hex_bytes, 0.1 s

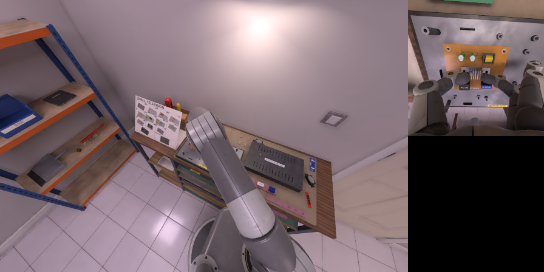R -20 825 572, 3 100 1, 89 -2 -46, 22, tips 0 -24 158, 30 113 167, 0 21 161, -30 111 167. Base. Head 28 52. Camera 1741, 0 79 62, 100 0 0

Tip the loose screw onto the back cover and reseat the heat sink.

800800800800800800F3A8007F18078007F381780080C804800800800800800800800800
